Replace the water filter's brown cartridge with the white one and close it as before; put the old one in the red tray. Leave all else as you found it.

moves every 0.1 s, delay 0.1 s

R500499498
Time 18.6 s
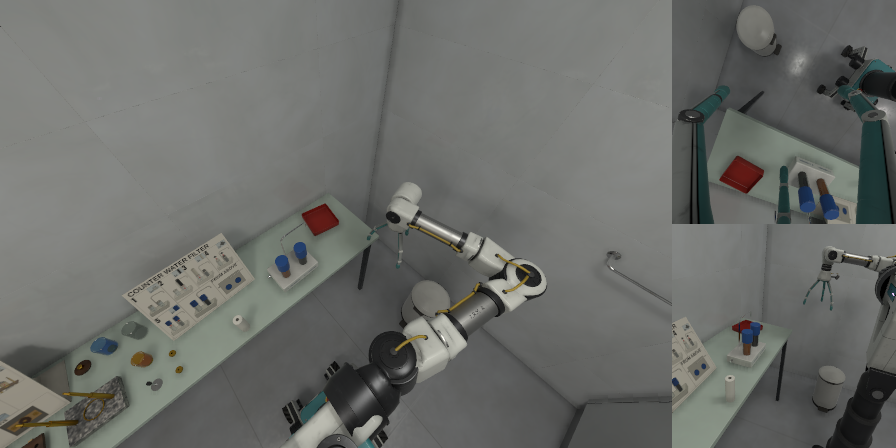C553 R557719386500600500421500439175t500404700i583548700m417548700e615651314

R497499499t500506500i495497500m505497500
R491500499t500512500i490494500m510494500
R488500499t500511500i490494500m510494500
R487501499t500511500i491495500m509495500
R491500499t500511500i490495500m510495500
Rt500511500i491495500m509495500
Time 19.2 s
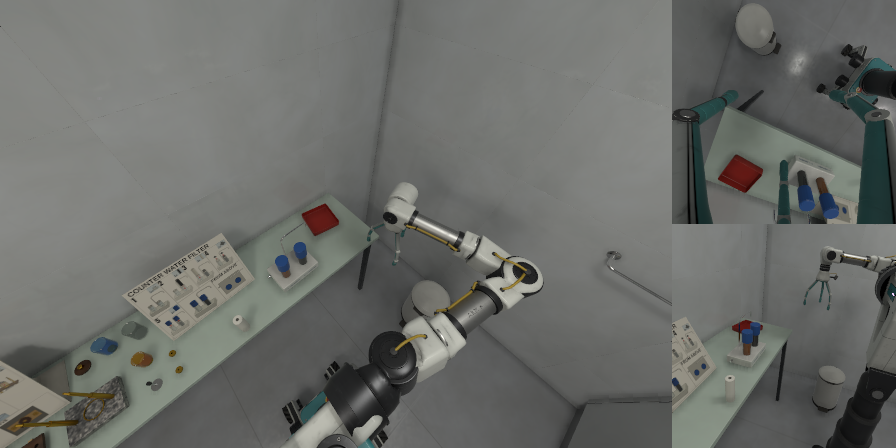C553 R554719386500600500421500439150t500419700i571541700m429541700e614651317

Rt500511500i491495500m509495500
Rt500511500i491494500m509494500
Rt500511500i491494500m509494500
Rt500511500i490494500m510494500
Rt500511500i490495500m510495500
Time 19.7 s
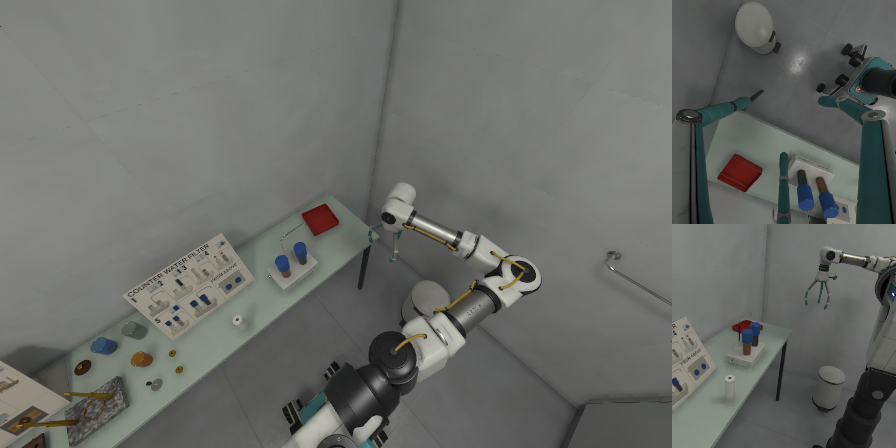C553 R553720386500600500421500439112t500438700i555531700m445531700e614652317

Rt500511500i490495500m510495500
R499497497t500506499i493496499m507496499
Rt500501500i499499500m501499500
Rt500502500i498498500m502498500
Rt500515499i482490498m518490498
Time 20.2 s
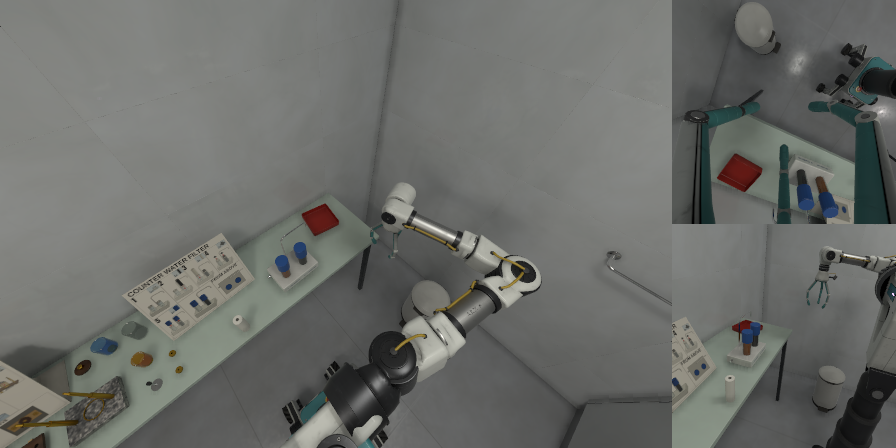C553 R552719386500600500421500439084t500452699i542524699m458524699e614652317

Rt500502500i498499500m502499500
hold
hold
Ri502501500m498501500
hold
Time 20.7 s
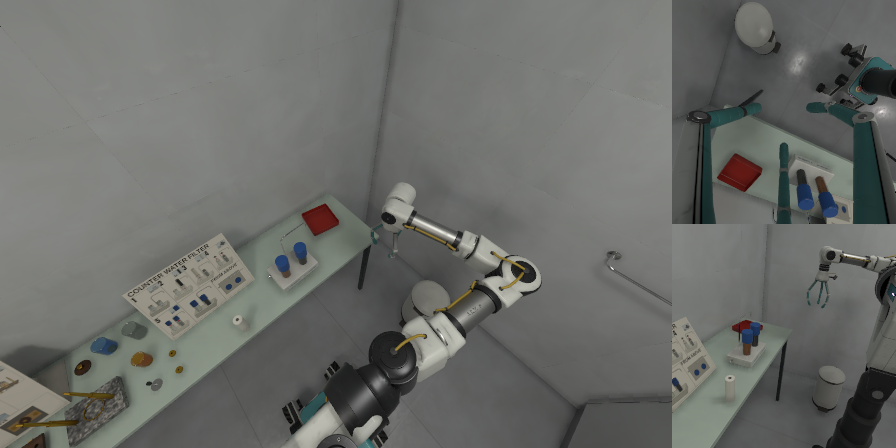C553 R552719386500600500421500439079t500454700i540523699m460523699e614652317

R498499499500501500500
R496500499500503500500
R493500499500505500500
R489501499500507500500
R486501499500509500500
R484502499500511500500
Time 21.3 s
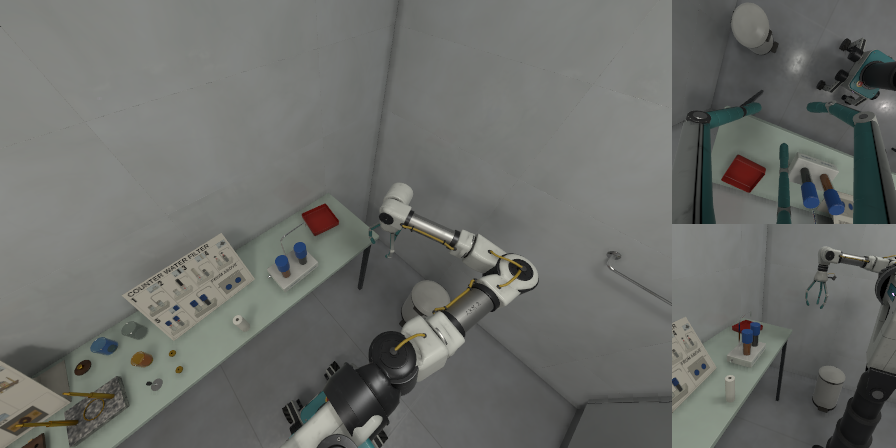C553 R550720386500600500417500444079t500454700i540523699m460523699e613652319

R481503500500513501500
R478504499499515501500
R475504499499517501500
R473504499499519500500
R471504498499520500500
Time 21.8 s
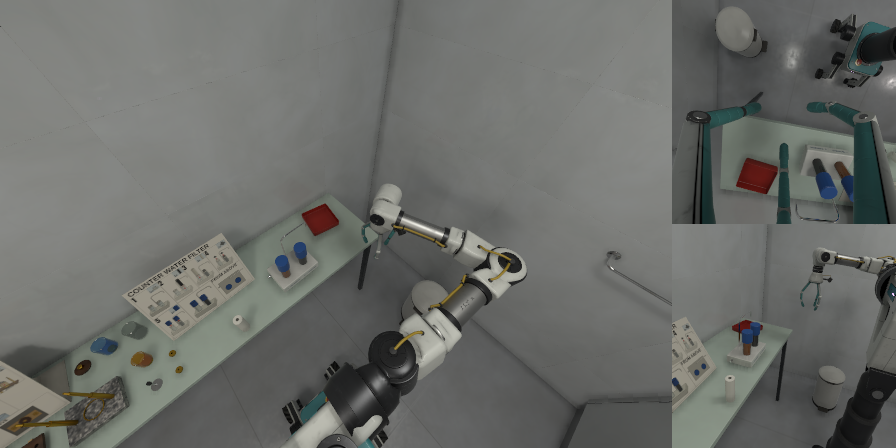C553 R540722386499600499407499464079t500454700i540523699m460523699e609653324

R468505497499522500500
R466505497499524500500
R464505496499525500500
R462505495499527500500
R461505493499528500500
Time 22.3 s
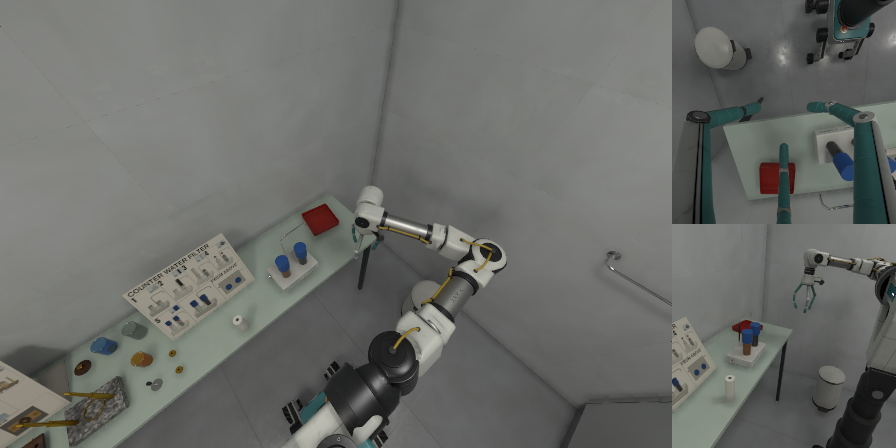C553 R526725386499600497400499500079t500454700i540523699m460523699e602657333

R459505492499529500500
R458504491499529499500
R457504489499530499500e476503521
R457504488499531499500e476500520
R457503487500532499500
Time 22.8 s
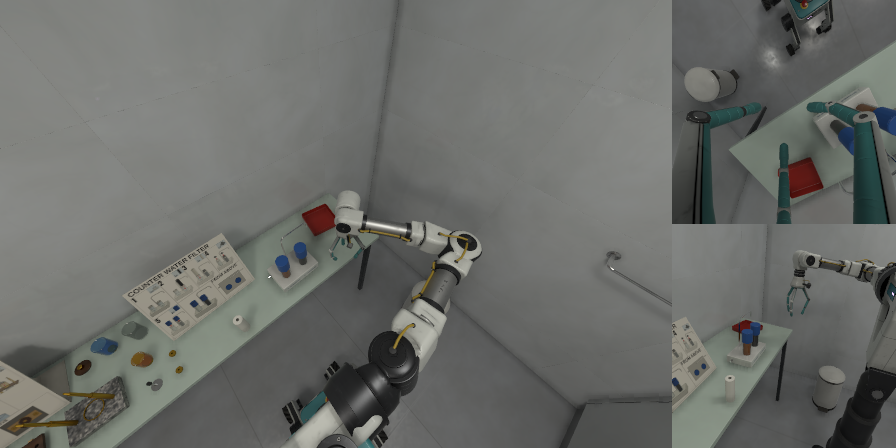C553 R507728382499600496410501544079t500454700i540523699m460523699e591662344

R457503485500532499500
R457502484500532499500
R458502482499533499500
R459502481499533499500
R460501480500532499500e472503514
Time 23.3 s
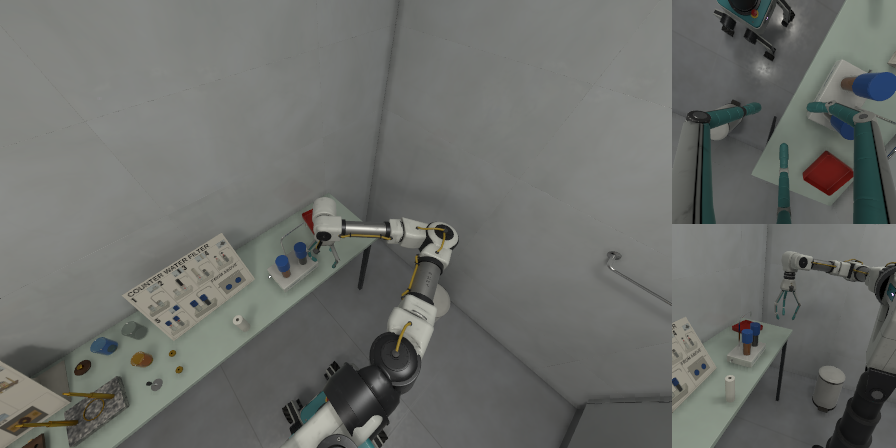C553 R488729376499600496443503582079t500454700i540523699m460523699e578662353

R460501480500531499500e472502513
R462500479501531499500e472500512
R463501478500530499500e472501511
R465500477500530499500
R467500477500529499500
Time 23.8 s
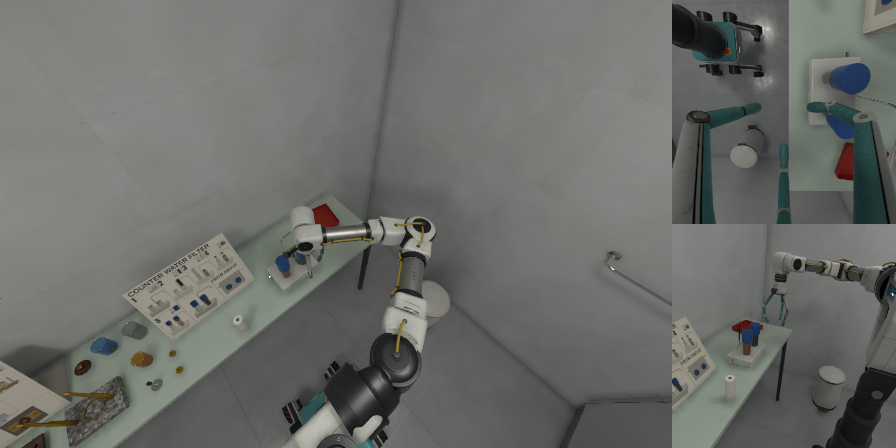C553 R471730368499600496488503599079t500454700i540523699m460523699e564663360

R469500477501528499500
R471500478501526499500
R473499478501524500500e476499505
R475499479501523500500e478499504
R478499480501522500500e479499503
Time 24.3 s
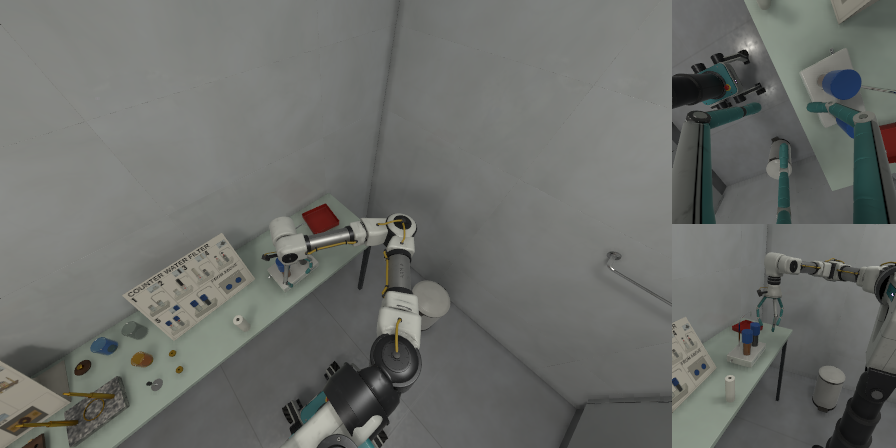C553 R458731358500600498529502596079t500454700i540523699m460523699e550665363

R480499481501520500500e482499503
R482499482501518500500
R483499483501516500500
R486499485501515500500
R488499487501513500500
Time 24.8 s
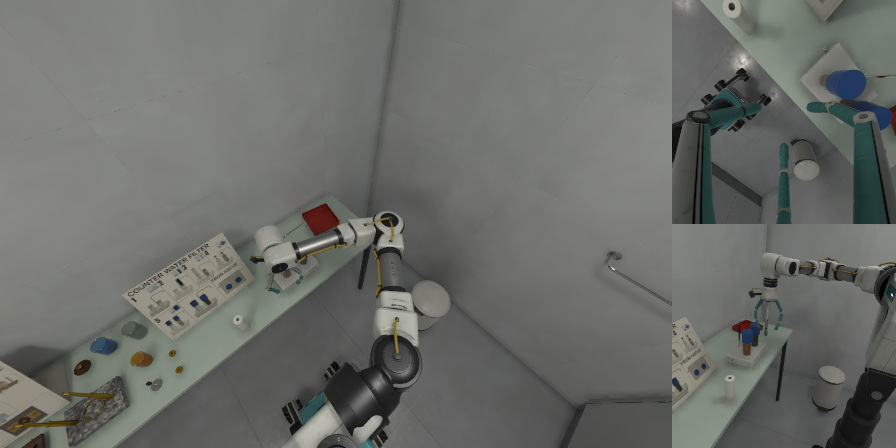C553 R449730351500600499556501583079t500454700i540523699m460523699e540663365

R490499489500511500500
R492499490500508500500
R494499492500506500500
R496499494500504500500
hold
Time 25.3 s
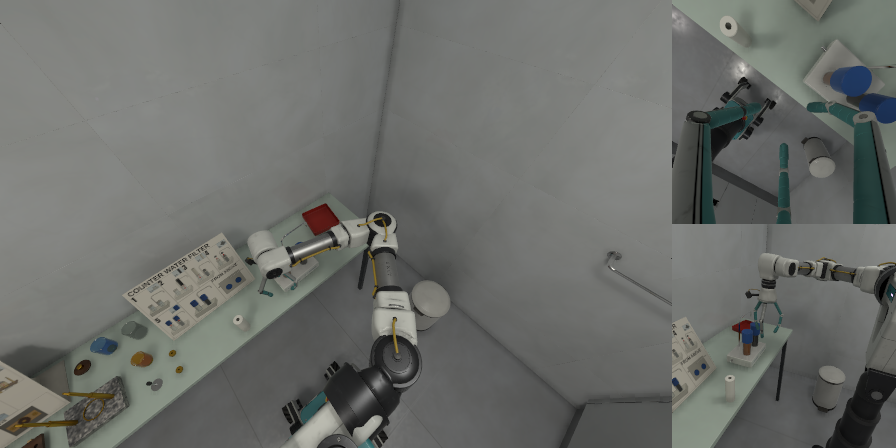C553 R446730347500600500567500574079t500454700i540523699m460523699e535664365

hold
hold
B501499500
B509496500
B521489500
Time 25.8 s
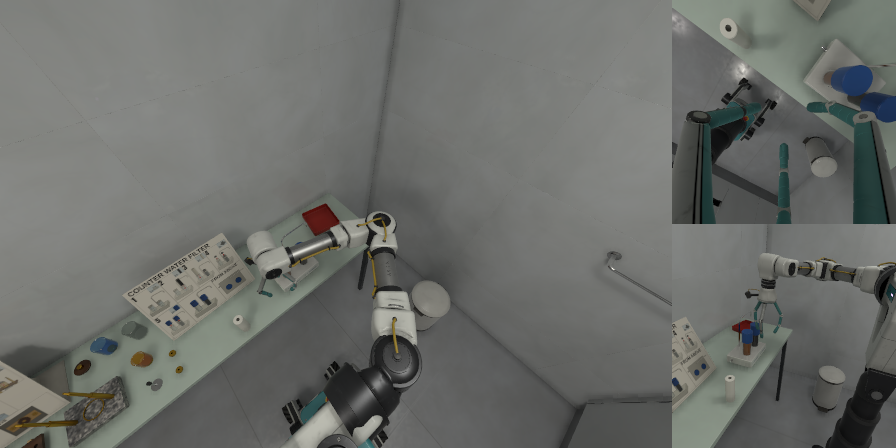C553 R445730347500600500568500573079t500454700i540523699m460523699e535664366

B534483500
B543478500
B549475500
B549475501
B544478501
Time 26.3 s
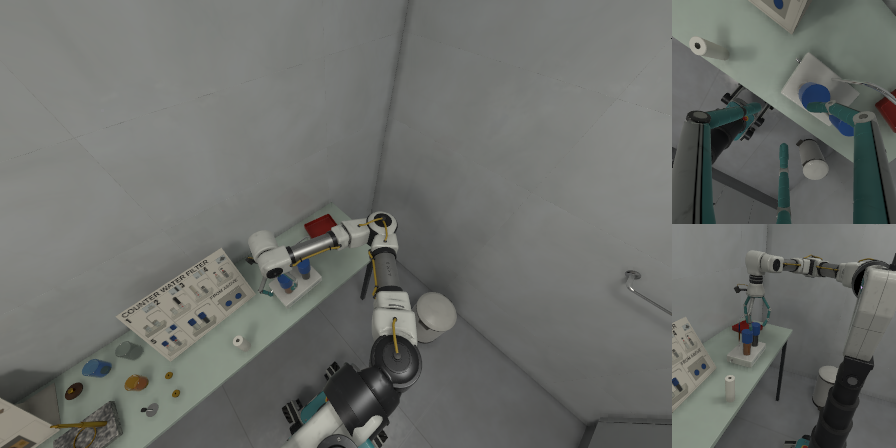C553 R446731348500600500568500573079t500454700i540523699m460523699e537664363

B535483500
B523490500
hold
hold
hold
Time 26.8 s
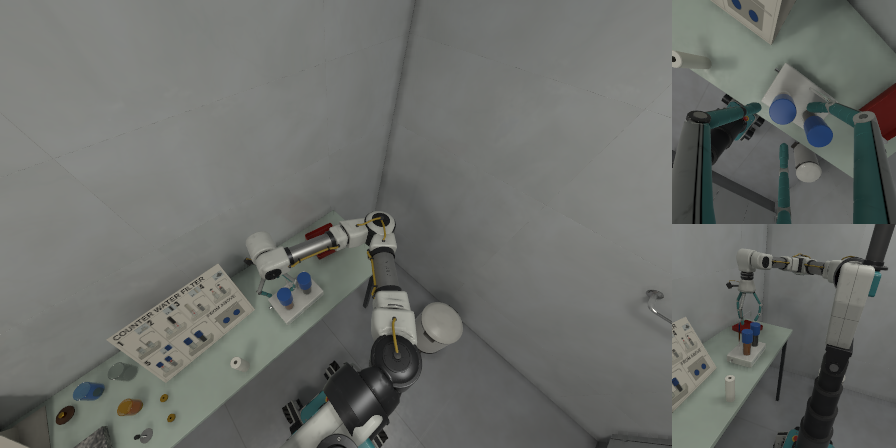C553 R444731345500600499568501573079t500454700i540523699m460523699e533664363

hold
hold
hold
hold
hold
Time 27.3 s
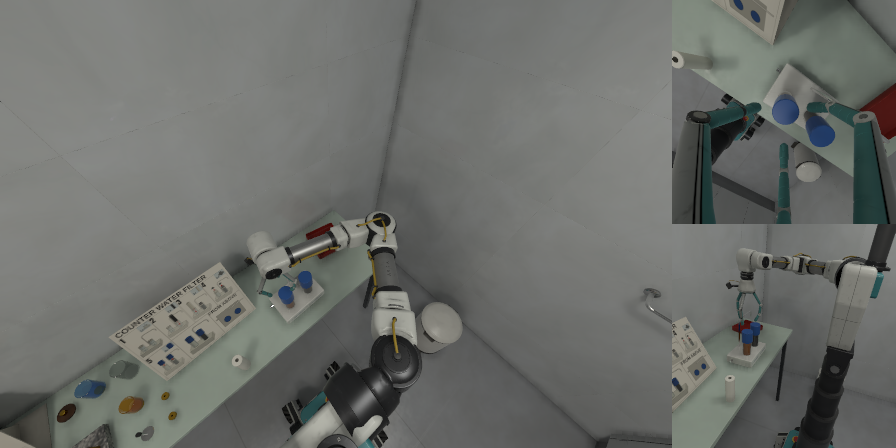C553 R446730347500600500568500573079t500454700i540523699m460523699e535664366

hold
hold
R504507499500502500500t500501500i499499500m501499500
R507517500500504500500t500507499i492495499m508495499
R507530500500504500500t500501500i499499500m501499500
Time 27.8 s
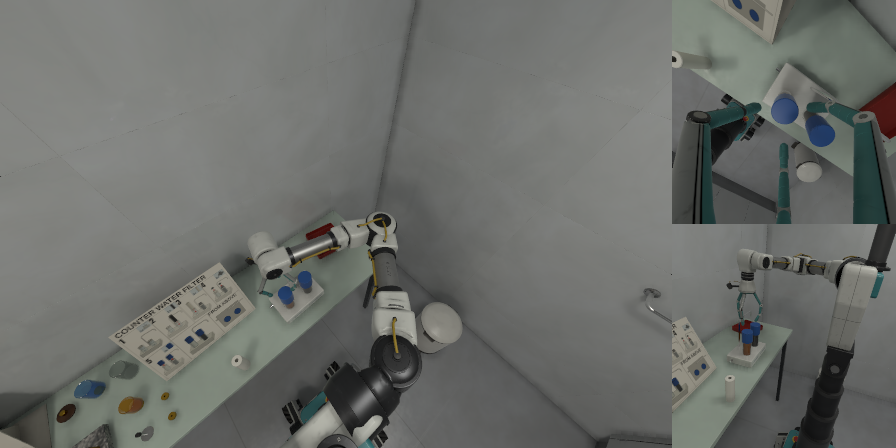C553 R446732347500600499569500572077t500455699i539522699m461522699e535664366

R503537499t500499500
R501539499
R500535499i501501500m499501500
R500528499
R500522498t500503500i497499500m503499500
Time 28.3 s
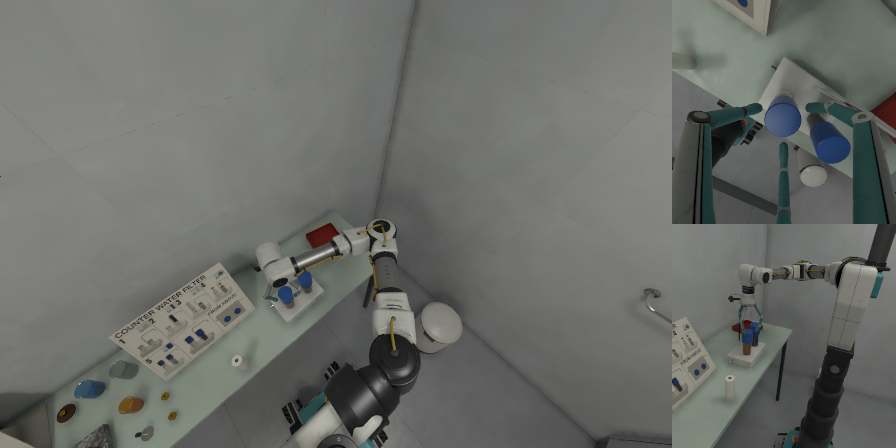C553 R448748347500600499571500570075t500456699i538522699m462522699e537672364

R500513498t500508500i493496500m507496500
Rt500501500i499499500m501499500
Rt500511498i486492497m513492497
Rt500502500i498499500m502499500
Rt500504501i497498501m503498501
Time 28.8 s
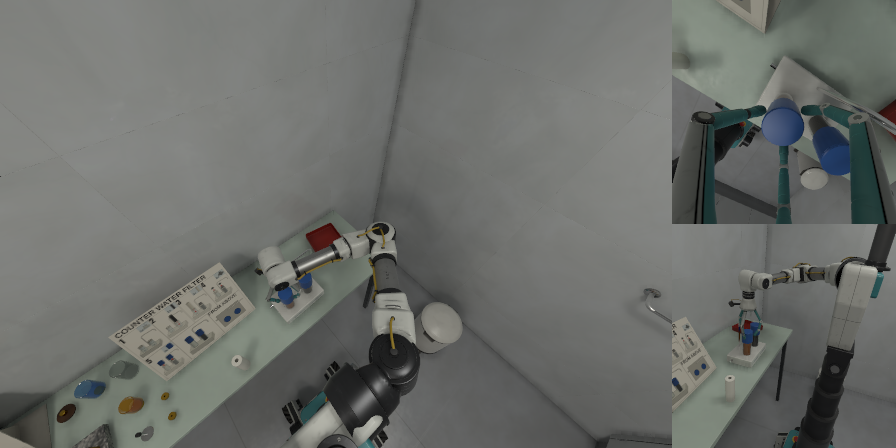C553 R448753347500600499571501571055t500464698i529517698m471516698e538676364

Rt500511499i487492498m513493498
Rt500527493i467481489m533481489
Rt500537487i455474480m544475480
Rt500530490i462478484m536479485
Rt500525493i468481488m530482489
Rt500522495i472482490m527484491
Rt500521495m526484491
Ri473483491
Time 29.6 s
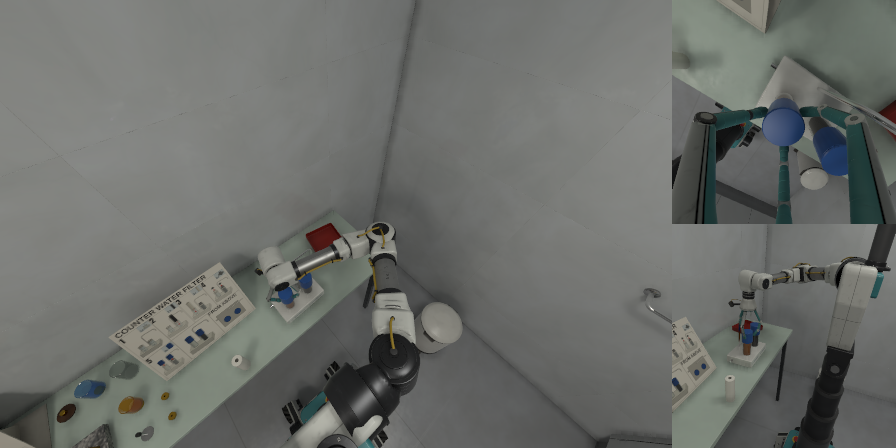C553 R448753347500600500571500571052t500466698i528516699m473516699e538676364

R500498499500498500500
R500498499500486500500e502494501
R500498499500470500500
R500498498500453500500i474481491m528487491
R500498498500440500500i478479491m530490491
R501498498500432500500e501493501
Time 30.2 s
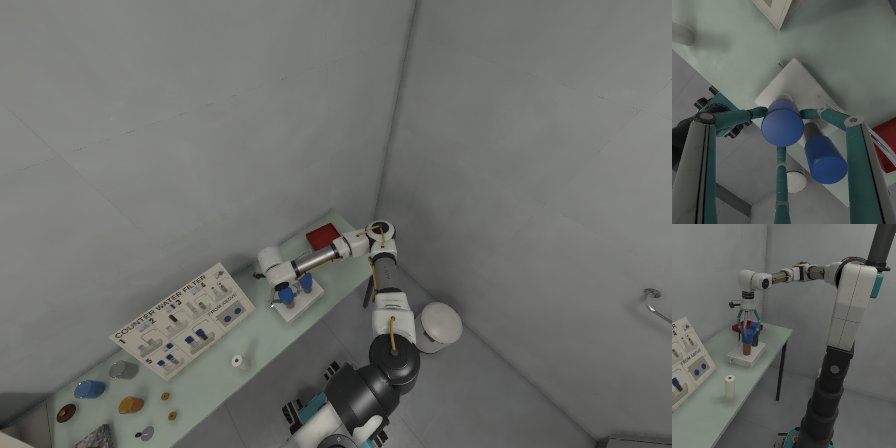C553 R448753348500600500547500589052t500466698i525519699m470513699e538674364

R501498498500430500500
R500498498500430500500i473481490m526485491
R500498498500430500500t500522495i470481490m526484491e500492501
R500498498500430500500
R500498498500430500500
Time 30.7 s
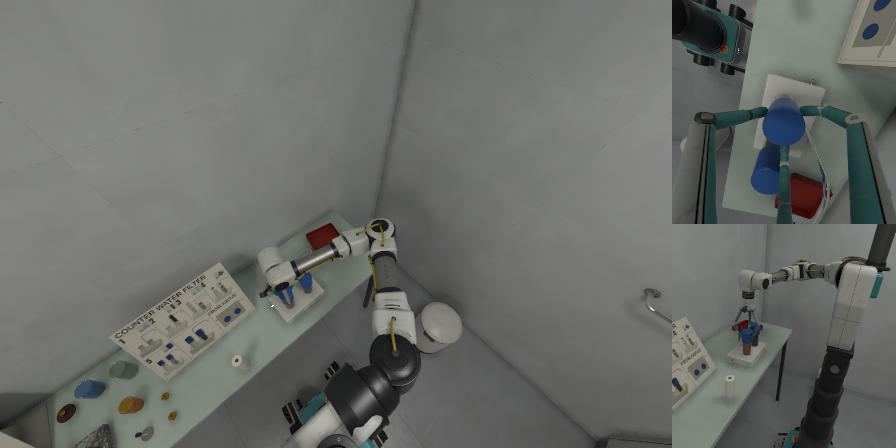C553 R448753347500600500445500584052t500467698i529516699m474516699e537671365

R501498498500430500500i472481490e501491501
R501498498500430500500
R501498498500430499500t500520495i473481490m525484491
R501498498500431499500
R501498498500431500500t500519496i474481491m524484492e502492501
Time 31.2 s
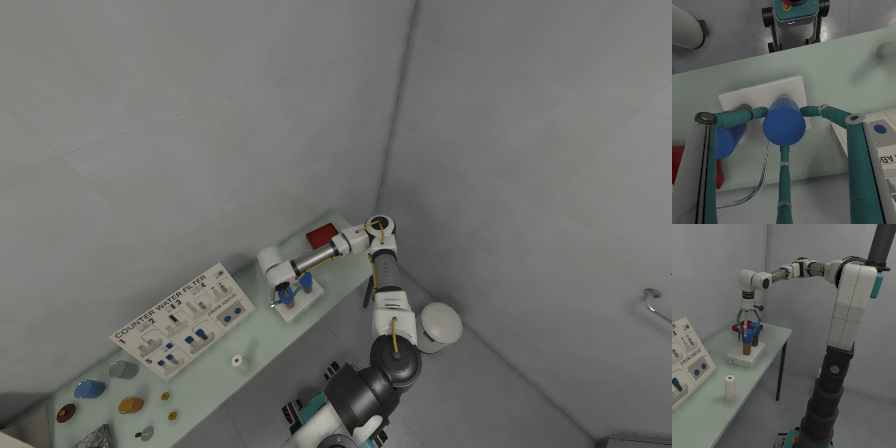C553 R448752347500600500400500490052t500467698i529517699m474517699e537668365

R502498498500430500500
R502498499501430500500
R502498499501430500500
R501498499501431500500e500494500
R501498499501431500500t500518496i476480491m525485492
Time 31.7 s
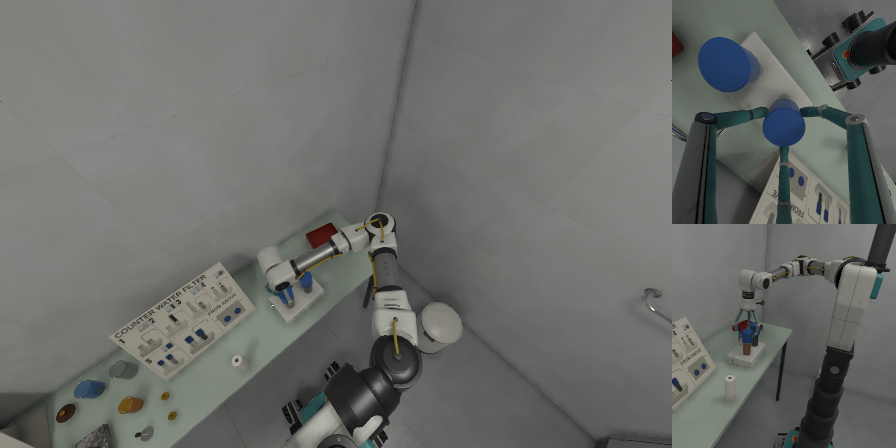C553 R448752347500600500462500408052t500467698i528517699m473516699e537665365

R501498500501430500500m525486492
R501498500501430500500t500518496i477481492e500494500
R501498500501430500500i476481491
R501498500501431500500
R501498500500431500500e499493500
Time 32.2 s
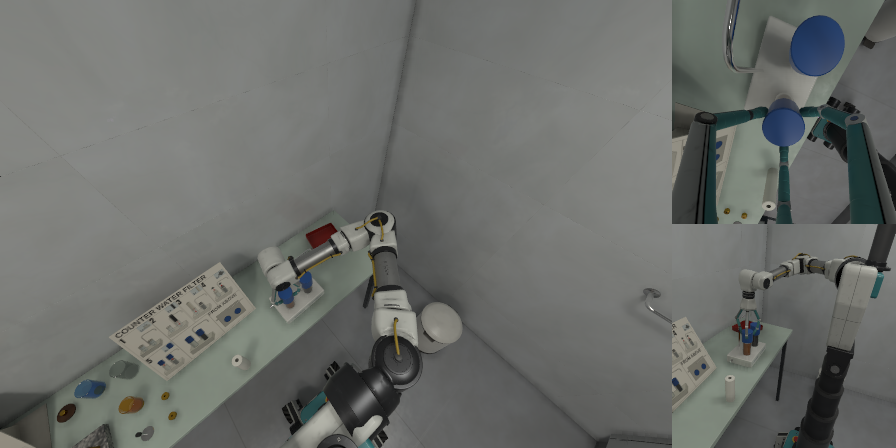C553 R448752347499600500564500423052t500467698i528517699m473516699e536663366

R500498500500432500500t500520495i476480491m526486491
R500498500501440500500
R500498500501451500500t500516497i481485494m521489494
R500498500501470500500t500505499i493495498m507496498
R500498500500486500500t500499500i500501500m499500500
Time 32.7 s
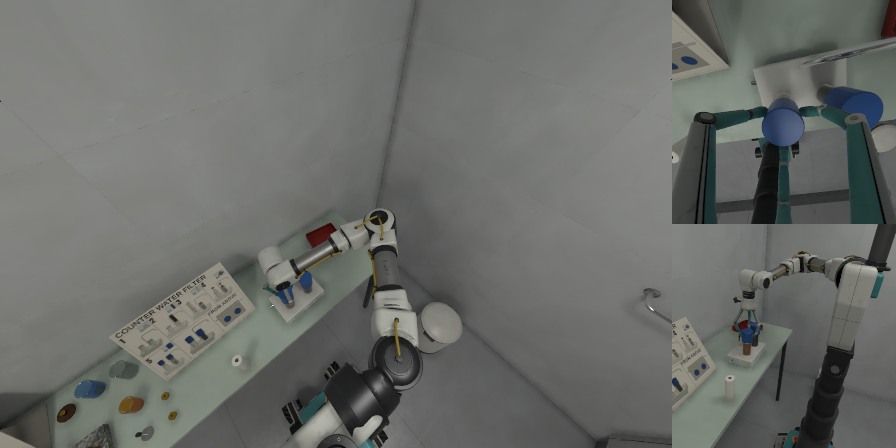C553 R448752347500600500600500509052t500466699i528516699m473515699e536660366

Ri501501500m499501500
R499499499t500499500i502501500m499502500
Rt500499500i502501500m499502500
Rt500497500i503501500m498502500
hold
Rt500499500i503501500m497502500
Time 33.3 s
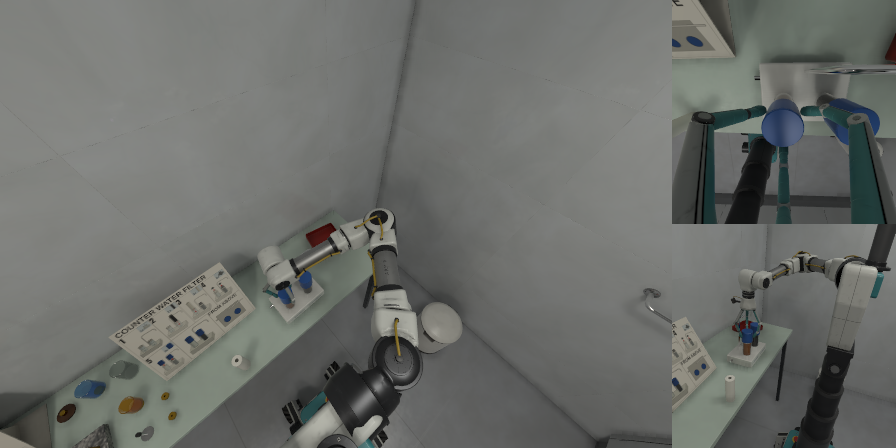C553 R448752348500600499598500521061t500461699i531518699m469518699e536660366

hold
Rt500500501i502501501
Rm499501501
Rt500499500
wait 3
R500498498500514500500
R500498498500531500500e503499500
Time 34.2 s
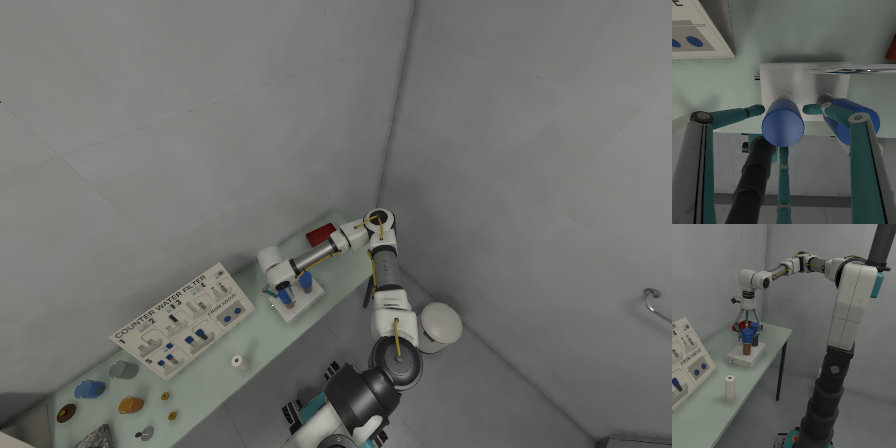C553 R447752347500600499598500521066t500460699i534520700m465520700e535660366

R500499498500550500500
R500499499501562500500
R500499499500568500500
R500499499500570500500e504504500
R500499498500571500500
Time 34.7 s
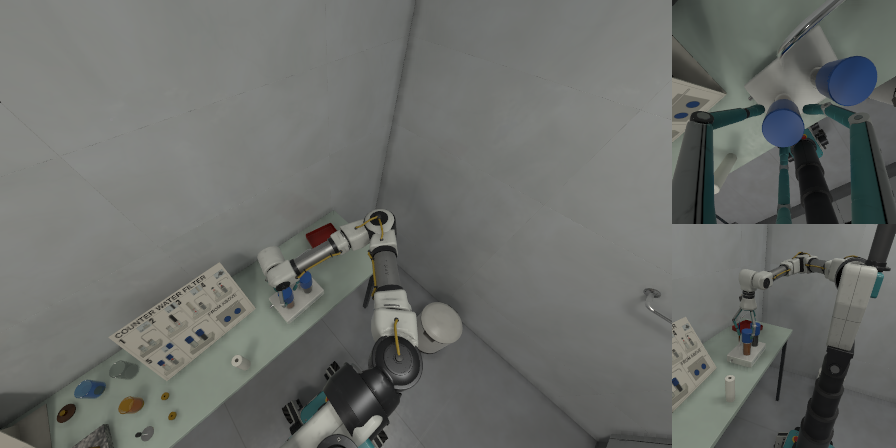C553 R448752348499600500586501450066t500460699i534520700m465520700e536662366

R500499498500572499500
R499499498500572499500
R500499498500572500500
R500499498500571500500e502506499
R500499499500571500500
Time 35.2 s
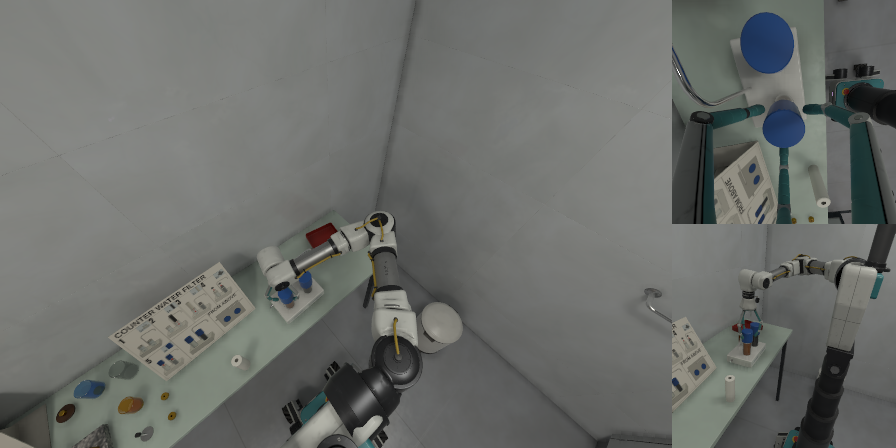C553 R448752347500600500493500400066t500460699i534520700m465520700e536664365

R500499499500571500500
R499499499500572500500e503504500
R500499499500572500500
R500499499500571500500
R500499498500571500500
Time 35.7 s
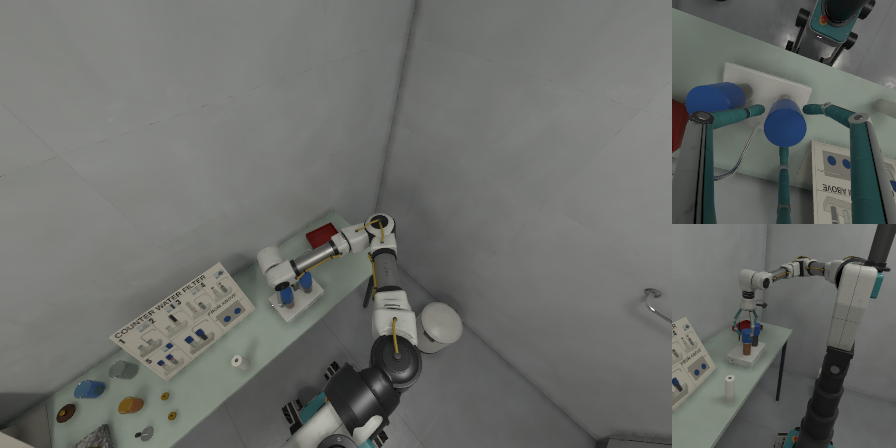C553 R448752347500600500407500462066t500460699i534520700m465520700e536666365

R500499498500571500500e503506499
R500498499500572500500
R499499499500570500500
R499499499500562500500
R500499498500550500500t500502501i497498500m503498500e502504499
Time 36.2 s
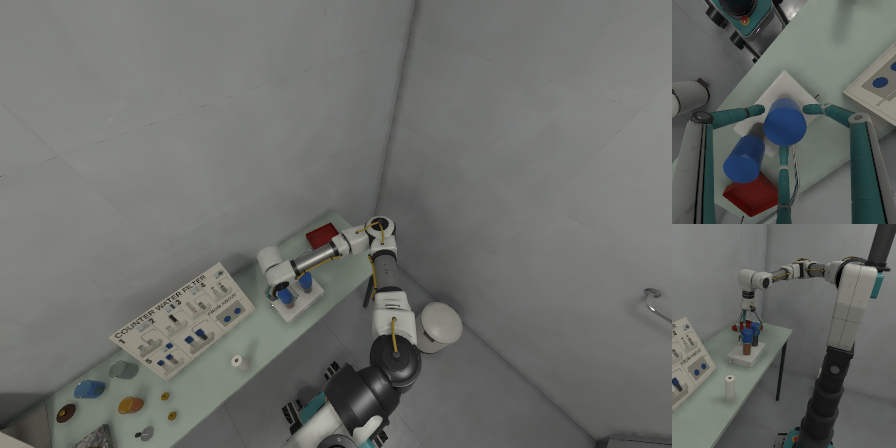C553 R448752348500600500425500566066t500460699i534520700m465520700e537670365

R500499498500531500500t500504501i495497500m505497500
Rt500505500
Rt500501500i499499500m501499500
Rt500509498i488493497m512493497
Rt500520495i474485492m525486492
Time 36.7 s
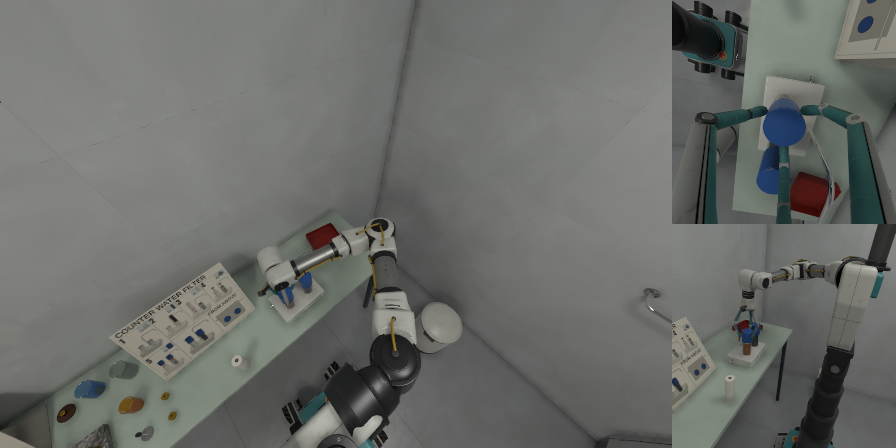C553 R447752347500600500462500593055t500466699i530517700m471516699e537671365

Rt500526492i466481488m533482488
Rt500522494i469483490m529484490
R500498499500498500500t500519495i472484491m527485491
R500498499500485500500t500518496i473485492m526486492
R500498499500470500500t500517496i474485492m525487492
R500498499500451500500i475486492
R500498499500439500500t500516496e500492501
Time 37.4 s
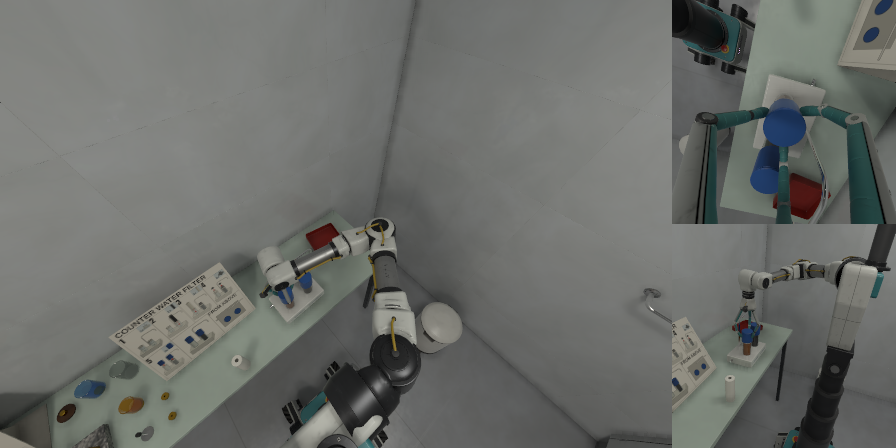C553 R448752347500600500448500585052t500468698i529517699m472516699e537671365

R500498499500432500500m524487493
R500498499501429500500
R500498499500428500500
R500498498500428500500e501491501
R500498498500429500500
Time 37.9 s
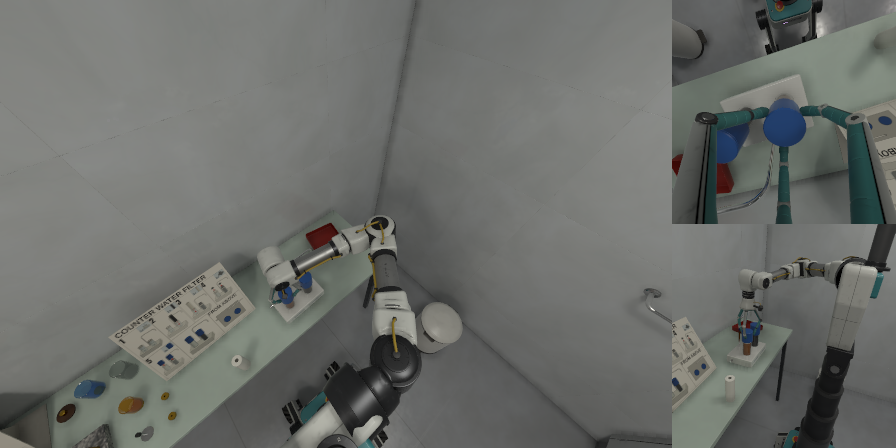C553 R448752347500600500400500500052t500468698i529517699m472516699e537668365

R500498498501429500500
R501498498501428500500i475485492m526488492
R501498498501428500500e500494500
R501498498500428499500
R501498498500428499500
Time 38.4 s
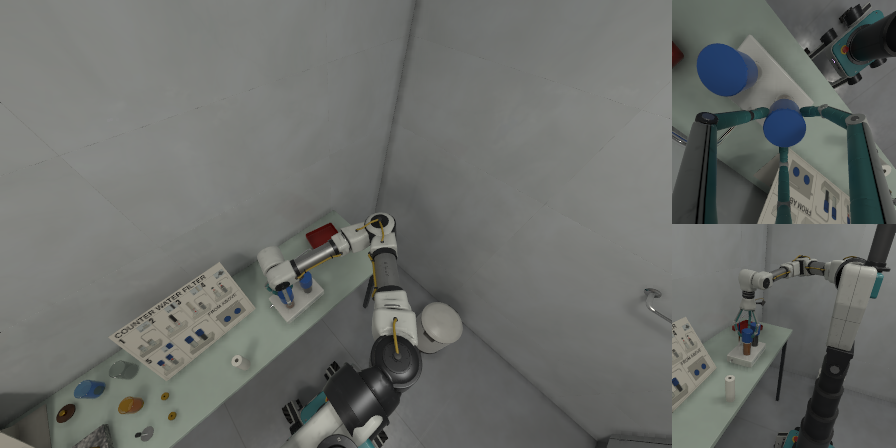C553 R448752347500600500456500410052t500468698i528517699m471516699e537665365

R501498498500428500500e500494500
R501498499501429500500
R501498499501429500500
R501498499501429500500e501494500
R501498499500428500500
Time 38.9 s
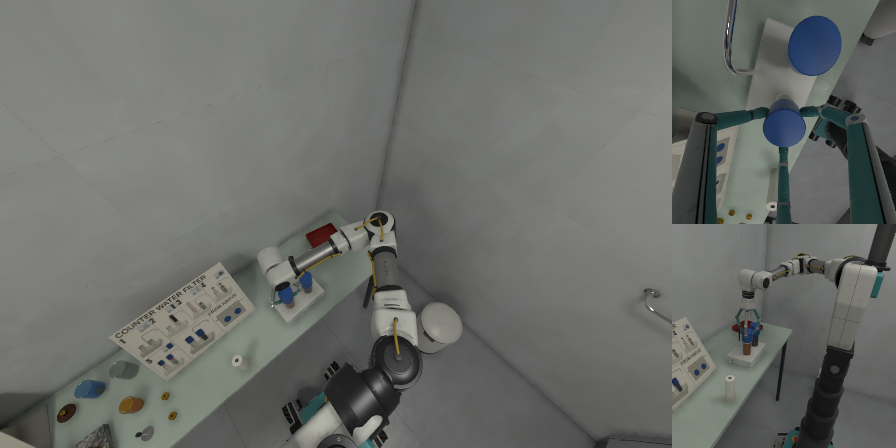C553 R448752347500600500561500421052t500468698i528517699m471516699e536663366

R501498499500430500500i476484492m528489492
R501498499500438500500e501495500
R501498499500450500500t500513497i481488494m522492494
R501498500500469500500t500505500i493497499m507497499
Rt500499500i500501500m499500500
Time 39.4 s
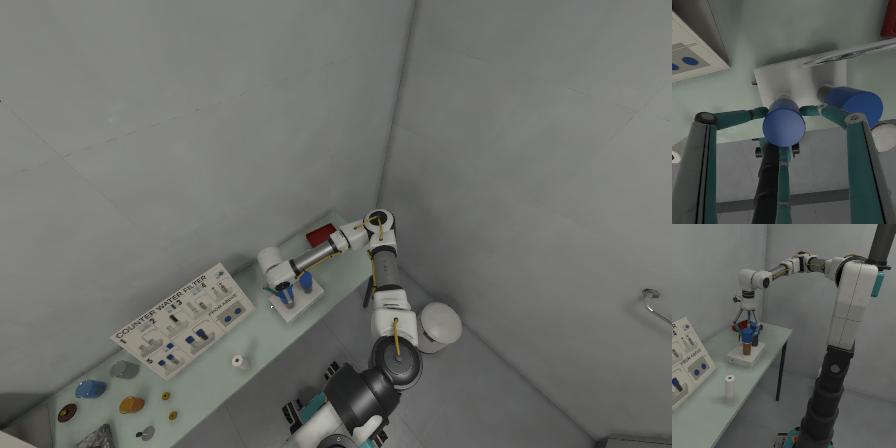C553 R448753347500600499600500509052t500467698i529516699m472516699e536661366

Ri500501500m498501500
Rt500499500i501501500m499502500
Rt500499500i502502500m499502500
Rt500498500i503502500m497502500
Rt500498499i503502500
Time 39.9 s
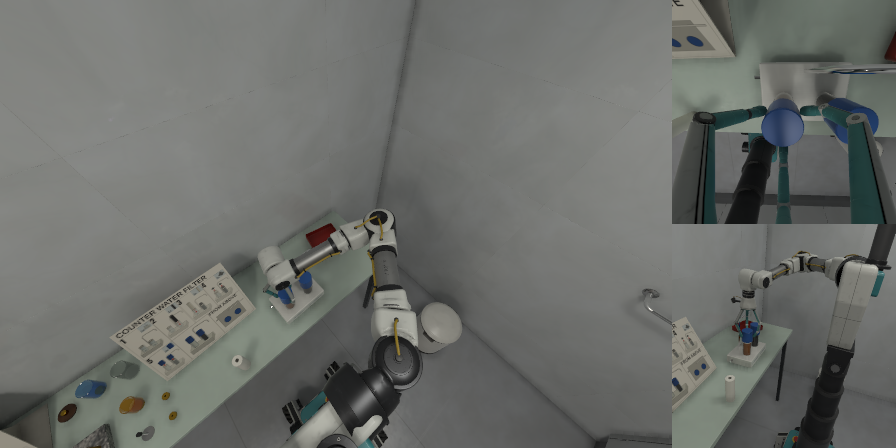C553 R448753348500600499598500521058t500464699i530518699m469517699e536661366

hold
Rt500499500i502501500m499501500
Rt500499501m499501500
hold
Rt500499501
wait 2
R500499498501514500500
R500499498501531500500
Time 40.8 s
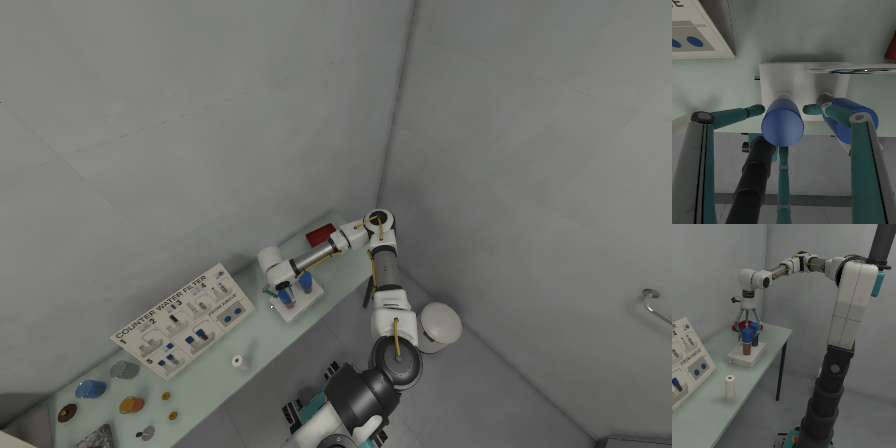C553 R448753348500600499598500521066t500460699i534520699m466519699e535661366

R500499498500549500500
R500499498500561500500e505504500
R500499498500568500500
R499499499500571500500
R499499499500572500500
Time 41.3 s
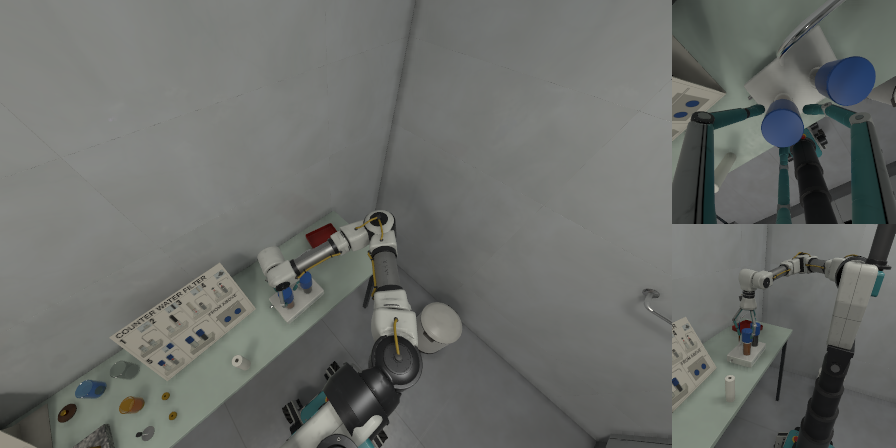C553 R448753347500600500587500450066t500460700i534520699m466519699e536663366

R500499499500572500500e502506499
R500499498500571500500
R500498498500571500500
R500499498500571500500e503505500
R500499499500572500500
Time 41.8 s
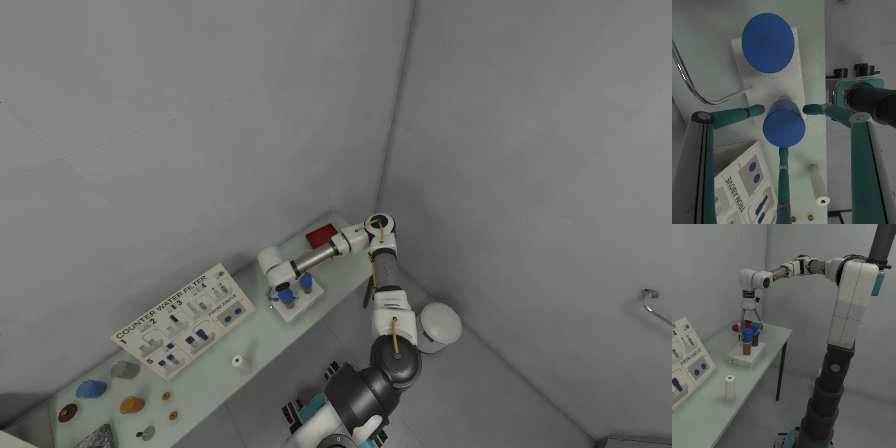C553 R447753348500600500493500400066t500460700i534520699m466519699e536667365

R500499499500572499500
R500499498500572499500
R499499498500571500500e502506499
R499499499500571500500
R500499499500571500500
